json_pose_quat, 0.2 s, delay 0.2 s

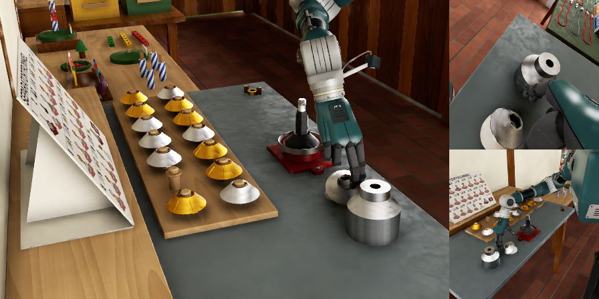R 407 -173 82, -21 -13 -97, 53 81 -23, 96, tips 15 -11 123, 24 105 125, 7 104 126, -10 40 66, -21 39 60. Base. Camera 1335 397 615, -65 -63 -42, -68 73 -4
{"arm": {"position": [0.407, -0.173, 0.082], "rotation": [0.083, -0.289, -0.949, 0.095], "gripper": 0.096, "thumb": [0.015, -0.011, 0.123], "index": [0.024, 0.105, 0.125], "middle": [0.007, 0.104, 0.126], "ring": [-0.010, 0.040, 0.066], "little": [-0.021, 0.039, 0.060]}, "base": [0.000, 0.000, 0.000]}

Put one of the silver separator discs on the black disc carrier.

{"arm": {"position": [0.410, -0.172, 0.078], "rotation": [0.116, -0.144, -0.979, 0.086], "index": [0.024, 0.104, 0.125]}}
